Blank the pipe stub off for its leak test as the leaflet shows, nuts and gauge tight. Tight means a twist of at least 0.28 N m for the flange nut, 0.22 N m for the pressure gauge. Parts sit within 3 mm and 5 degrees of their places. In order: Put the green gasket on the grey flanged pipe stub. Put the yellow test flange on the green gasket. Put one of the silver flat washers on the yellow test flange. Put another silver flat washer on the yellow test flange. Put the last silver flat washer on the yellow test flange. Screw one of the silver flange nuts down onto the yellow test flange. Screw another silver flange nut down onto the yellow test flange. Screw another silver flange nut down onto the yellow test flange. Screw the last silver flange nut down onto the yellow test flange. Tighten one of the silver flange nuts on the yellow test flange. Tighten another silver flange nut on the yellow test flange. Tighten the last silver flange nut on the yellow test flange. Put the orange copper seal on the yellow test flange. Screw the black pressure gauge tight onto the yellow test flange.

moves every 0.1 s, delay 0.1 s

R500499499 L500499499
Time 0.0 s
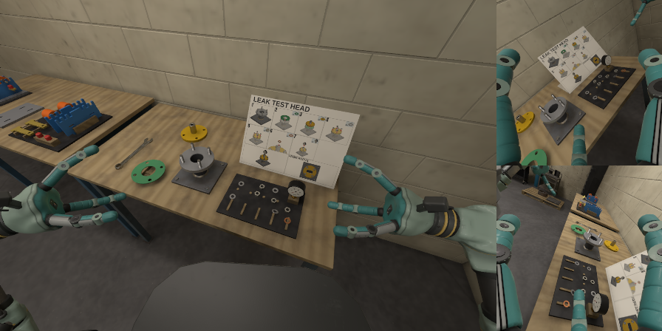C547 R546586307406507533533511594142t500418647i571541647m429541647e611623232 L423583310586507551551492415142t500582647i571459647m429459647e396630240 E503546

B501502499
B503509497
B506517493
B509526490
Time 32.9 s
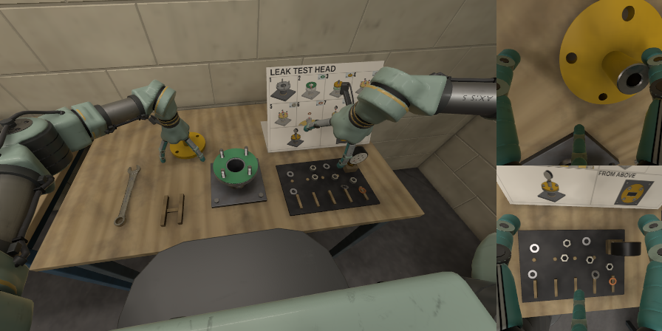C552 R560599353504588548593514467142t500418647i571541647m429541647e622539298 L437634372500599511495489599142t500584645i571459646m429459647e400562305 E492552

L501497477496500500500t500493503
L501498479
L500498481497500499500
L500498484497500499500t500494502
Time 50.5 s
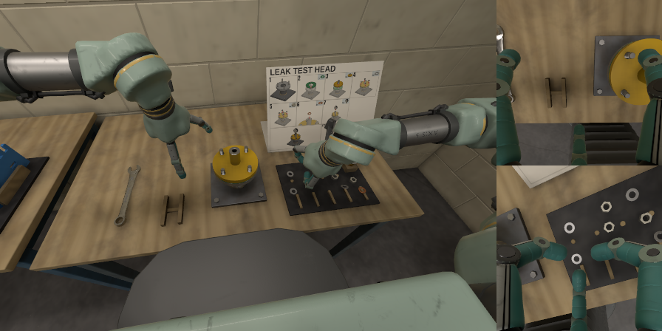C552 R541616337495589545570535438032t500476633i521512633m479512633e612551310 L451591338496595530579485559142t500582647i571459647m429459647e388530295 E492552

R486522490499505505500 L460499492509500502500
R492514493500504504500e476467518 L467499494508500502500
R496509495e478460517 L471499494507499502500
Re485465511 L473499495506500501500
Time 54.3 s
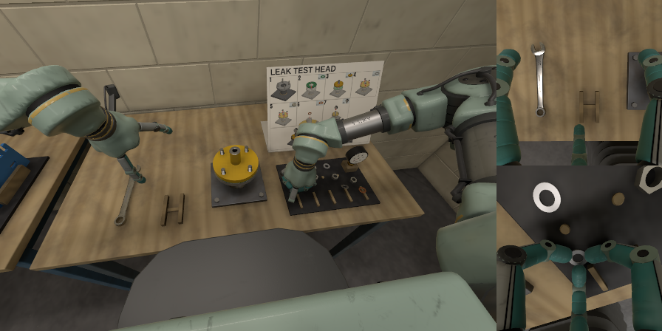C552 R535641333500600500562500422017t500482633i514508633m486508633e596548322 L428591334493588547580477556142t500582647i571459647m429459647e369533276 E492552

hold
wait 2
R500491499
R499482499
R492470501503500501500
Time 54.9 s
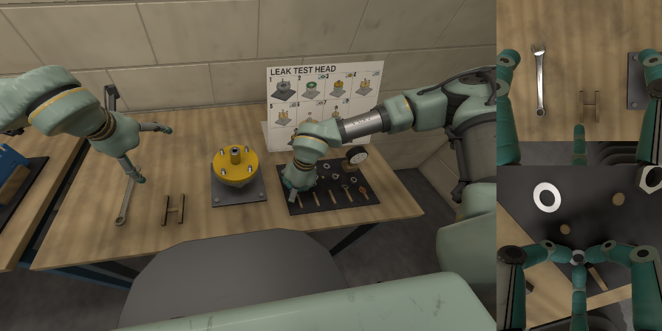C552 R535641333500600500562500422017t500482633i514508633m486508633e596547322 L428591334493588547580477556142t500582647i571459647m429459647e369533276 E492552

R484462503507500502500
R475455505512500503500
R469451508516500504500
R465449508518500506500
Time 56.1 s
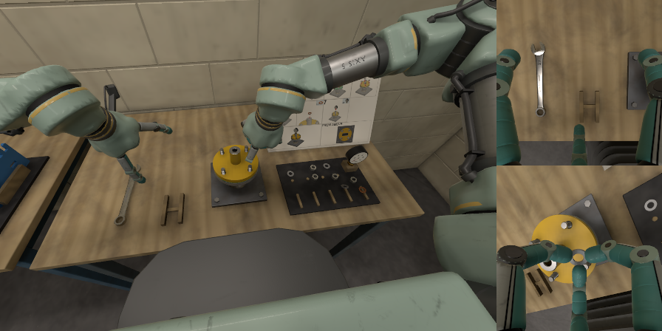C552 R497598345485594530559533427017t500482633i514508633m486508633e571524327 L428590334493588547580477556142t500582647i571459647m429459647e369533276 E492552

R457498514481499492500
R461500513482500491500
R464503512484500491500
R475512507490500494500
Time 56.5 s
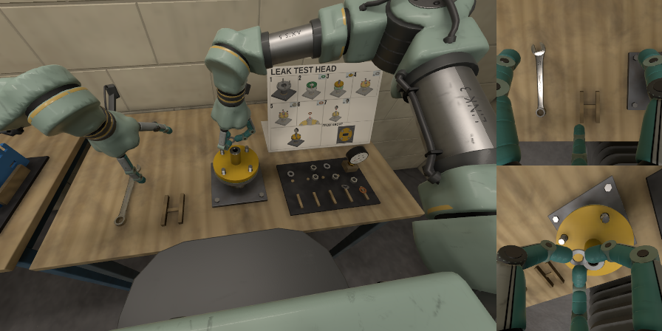C552 R484598349494599510562511422017t500482633i514508633m486508633e554524330 L428590334493588547580477556142t500582647i571459647m429459647e370533276 E492552

R487519503t500505497i491496494m507494495
R498516500
R502507500
hold
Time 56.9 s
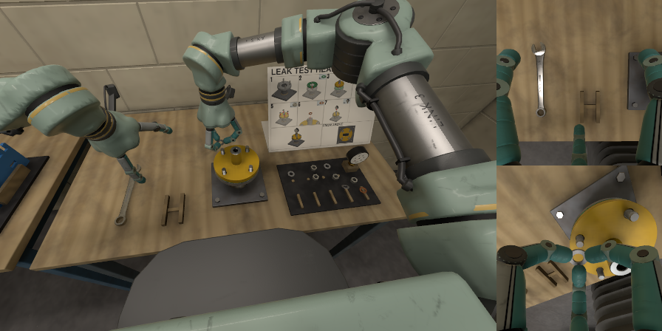C552 R477604351500600500562500422017t500482633i514508633m486508633e543529330 L428590334493588547580477556142t500582647i571459647m429459647e370533276 E492552

hold
R500499499500500500500
hold
hold
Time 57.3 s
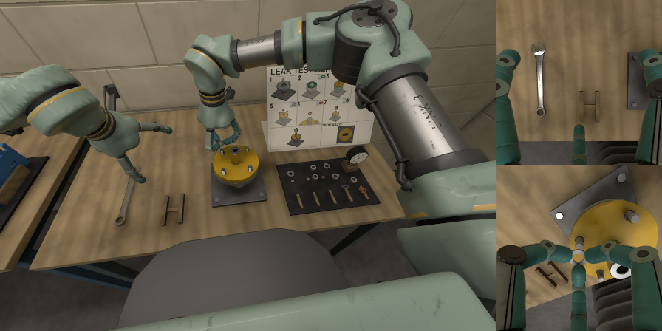C552 R477604351500600501562500422017t500482633i514508633m486507633e543529331 L428590334493588547580477556142t500582647i571459647m429459647e370533276 E492552

hold
hold
R503498499
hold
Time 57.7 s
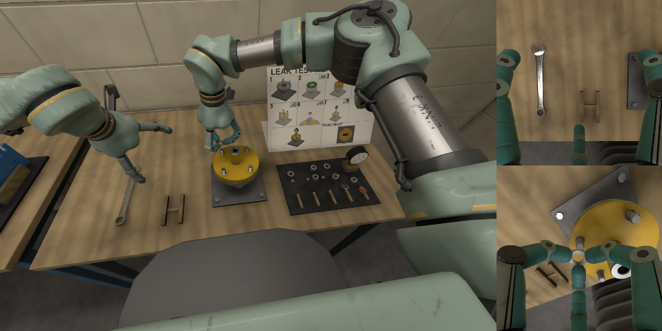C552 R477604351500600500562500422017t500482633i514508633m486507633e543529331 L428590334493588547580477556142t500582647i571459647m429459647e370533276 E492552

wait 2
R502499499
R502501499
R502503498
R502505498i493496495m508495494
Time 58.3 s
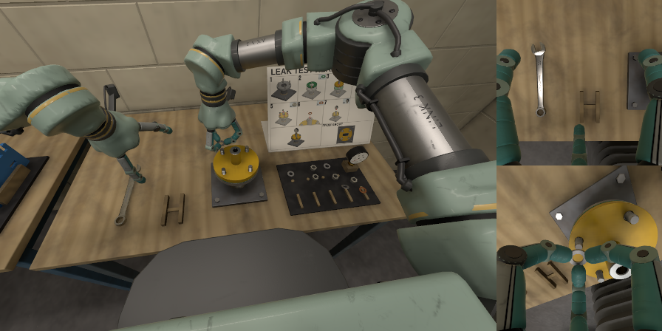C552 R477604351500600501562500422017t500482633i514508633m486507633e543529331 L428590334493588547580477556142t500582647i571459647m429459647e370533276 E492552

R502506499
R502506499
R502506499
R501506499
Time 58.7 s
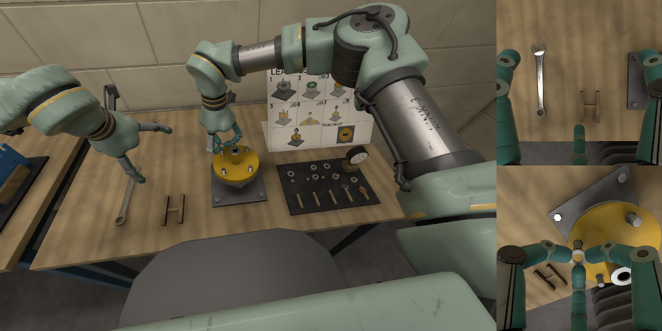C552 R477607351500600500562500422017t500482633i514508633m486507633e543531331 L428590334493588547580477556142t500582647i571459647m429459647e370533276 E492552

R501506499
R501505499
R501505498
R501505498
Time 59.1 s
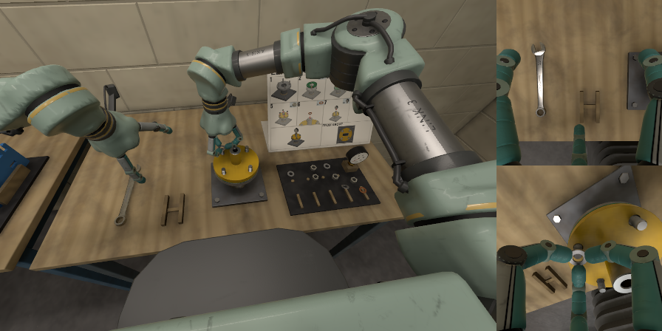C552 R477610351500600501562500422017t500482633i514508633m486507633e543533331 L428590334493588547580477556142t500582647i571459647m429459647e370533276 E492552

R501506498
R502506499
R502506499
R502505499
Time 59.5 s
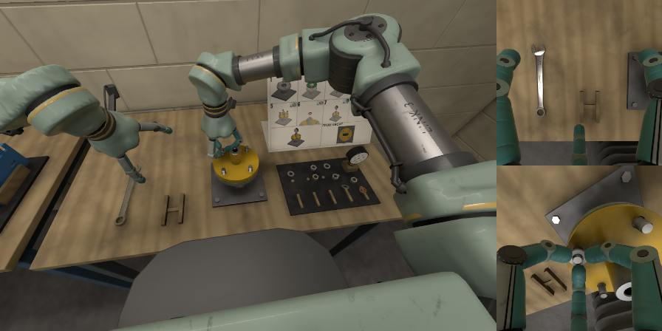C552 R477612351500600500562500422017t500482633i514508633m486507633e543534332 L428590334493588547580477556142t500582647i571459647m429459647e370533276 E492552

R501505499
R501505499
R501504499
hold
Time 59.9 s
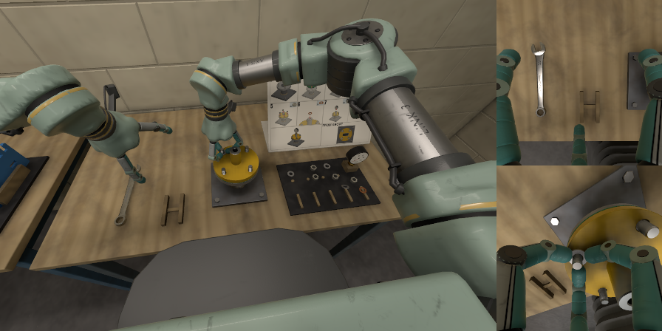C552 R477614351500600500562500422017t500482633i514508633m486507633e543536332 L428590334493588547580477556142t500582647i571459647m429459647e370533276 E492552

hold
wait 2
R501500499
hold
hold
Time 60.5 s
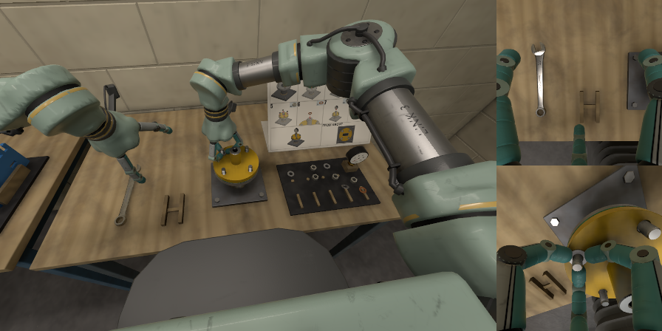C552 R477615351500600501562501422017t500482633i514508633m486508633e543536332 L428590334493588547580477556142t500582647i571459647m429459647e370533276 E492552

Rt500504497i495497496m506497496
Rt500501499i498499499m502499499
Rt500499500i501500500m499500500
Rt500497500i502501500m498501500
Rt500496500i503502500m496502500
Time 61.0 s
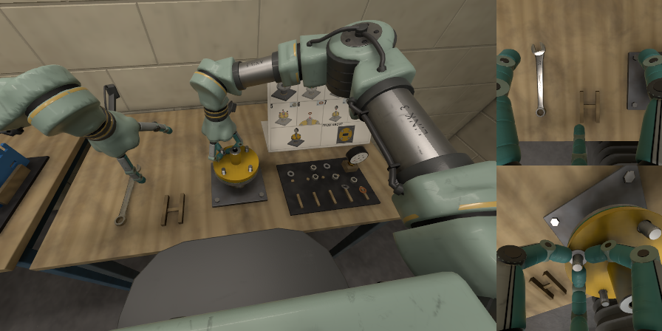C552 R477615351500600500562500422018t500481633i515508633m486508632e543536332 L428590334493588547580477556142t500582647i571459647m429459647e370533276 E492552

Rt500495500i505504500m494503500
Rt500494500i507505500m492505500
Rt500495500i507504500
Rt500498500i505503500m495504500
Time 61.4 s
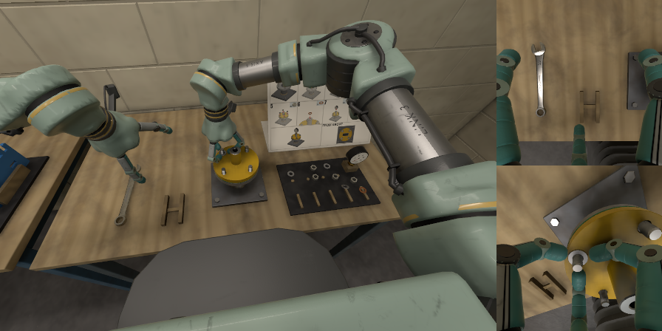C552 R477615351500600500562500422033t500474632i521512632m479512632e543536332 L428590334493588547580477556142t500582647i571459647m429459647e370533276 E492552

Rt500501500i503502501m497502501
Rt500502500
hold
Rm500500501
Ri500500501
hold
Ri499500501m501500501
R501497499i499499501
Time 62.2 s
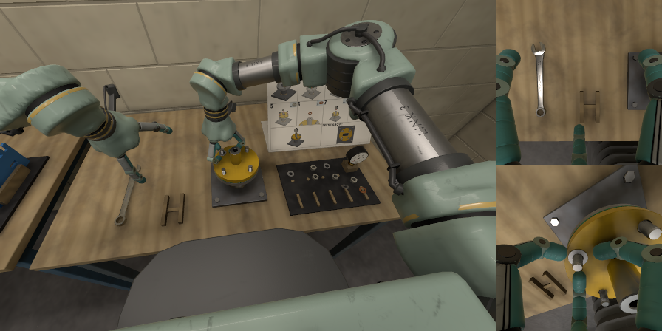C552 R477615351500600500562500422035t500476632i523513633m477513633e543536332 L428590334493588547580477556142t500582647i571459647m429459647e370533276 E492552

R501488499m501499501
R502477499i499499500m501499500
R506463499501501500500
R513457498503501501500
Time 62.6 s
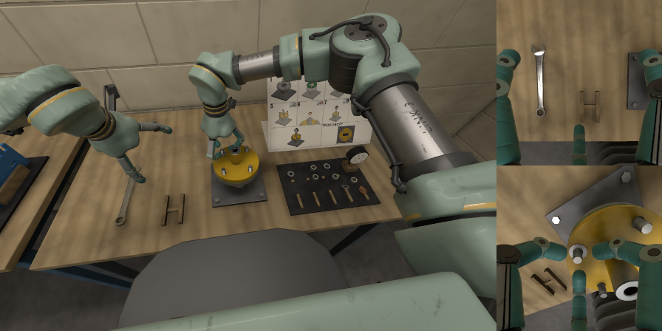C552 R478608351500600501562501422033t500476632i522512633m478512633e544532331 L428590334493588547580477556142t500582647i571459647m429459647e370533276 E492552

R530464497507502502500
R546478497510504503500
R557491497512505503500
R560499497513505503500
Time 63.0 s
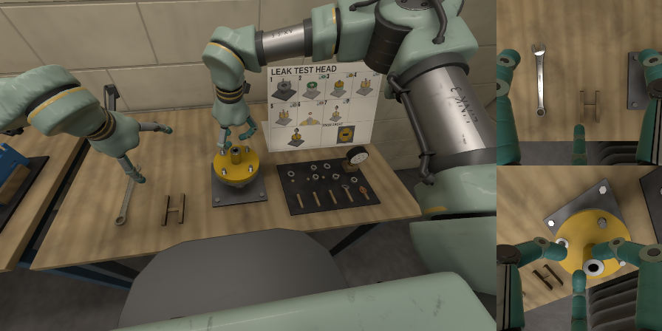C552 R489599351498599510559509420033t500476632i521512633m479512633e555524330 L428590334493588547580476556142t500582647i571459647m429459647e370533276 E492552

R559506496514505503500
R556514496513505503500
R551524496512504502500
R547533497511504502500
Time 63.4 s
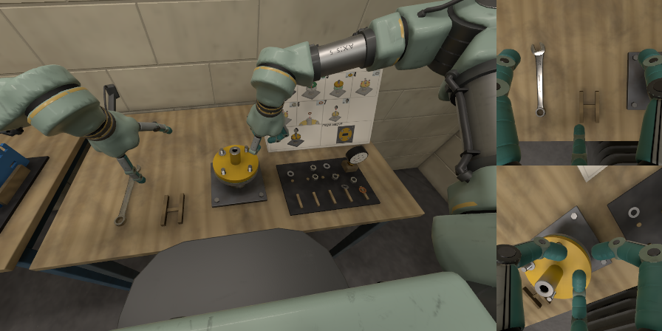C552 R512603351495596529553527420033t500476632i521512633m479512633e581525325 L428590334493588547580477556142t500582647i571459647m429459647e369533276 E492552

R544539497510504502500
R541541497509504502500
R538540497509503502500
R534536497508503502500
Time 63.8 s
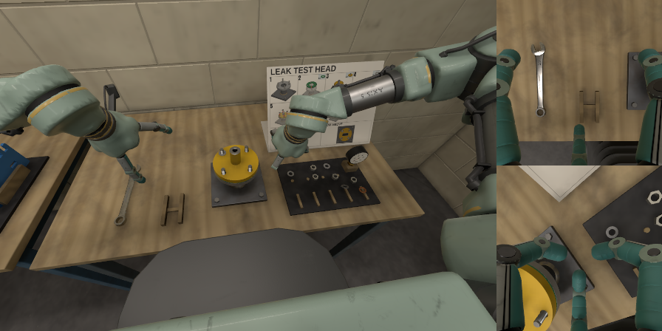C552 R527618351494591540548538421033t500476632i521512633m479512633e595536321 L428590334493588547580477556142t500582647i571459647m429459647e369533276 E492552

R528530497507502501500
R521522498505502501500
R512512498e508510496
R505504499e502502499
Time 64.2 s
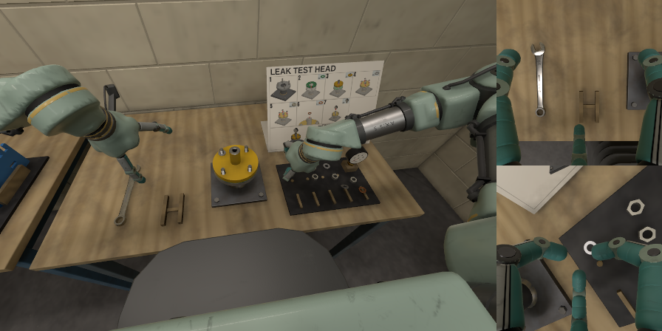C552 R535627350493588546546544423033t500476632i521512633m479512633e602544318 L428590334493588547580477556142t500582647i571459647m429459647e369533276 E492552

hold
hold
hold
hold
hold
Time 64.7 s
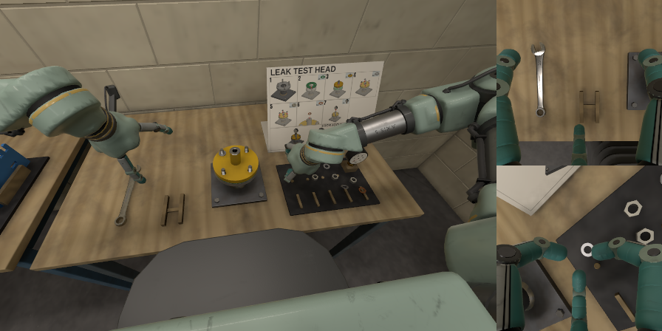C552 R535628350493588547546544423033t500476632i521512633m479512633e602544318 L428591334493588547580477556142t500582647i571459647m429459647e369534276 E492552

R499498499
hold
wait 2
R500502500496500499500
R500505500491500498500
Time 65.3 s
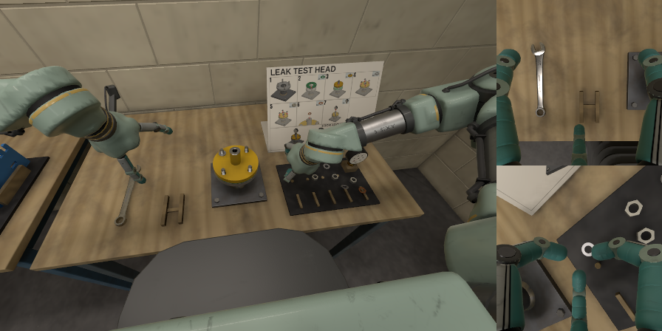C552 R535628350493588546546544423033t500476632i521512633m479512633e601543318 L428591334493588547580477556142t500582647i571459647m429459647e369534276 E492552

R500508501486500498500
R500509501483500498500
R500511501481500498500
R500511501481500498500
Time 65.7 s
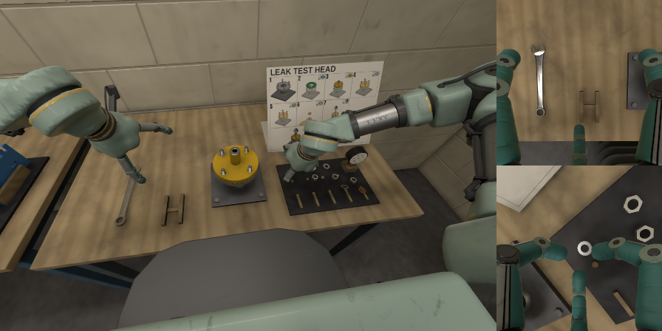C552 R535631351496595530547528416033t500476632i521512633m479512633e598543320 L428591334493588547580477556142t500582647i571459647m429459647e369534276 E492552

R500511501481500498500
R499511501483499498500
R499512500486499498500
R499513499490500499500
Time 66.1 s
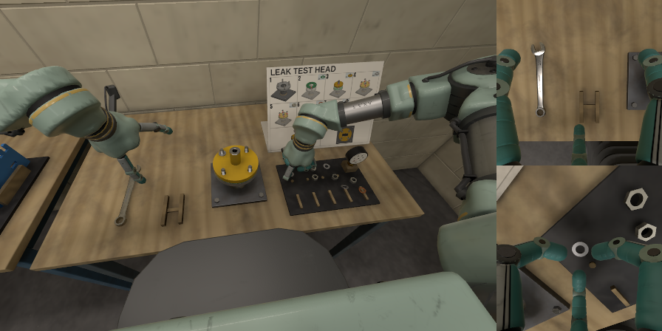C552 R535636351499600507548507412033t500476632i521512633m479512633e593545323 L428591334493588547580477556142t500582647i571459647m429459647e369534276 E492552

R500512499494500499500
R501511499
hold
R501502499
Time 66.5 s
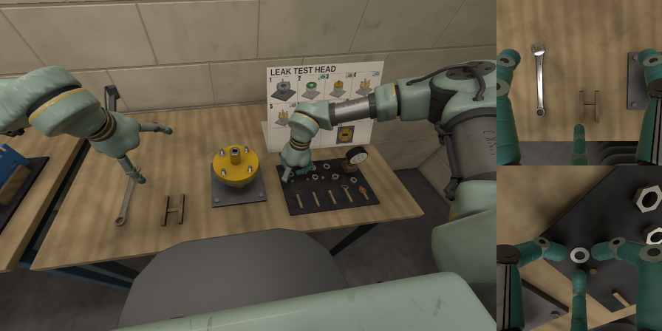C552 R535641350500600500548500412033t500476632i521512633m479512633e591547324 L428591334493588547580477556142t500582647i571459647m429459647e369534276 E492552

hold
hold
R500500499t500504500i495497499m505497499
hold
Rt500504500i495498500m505497500
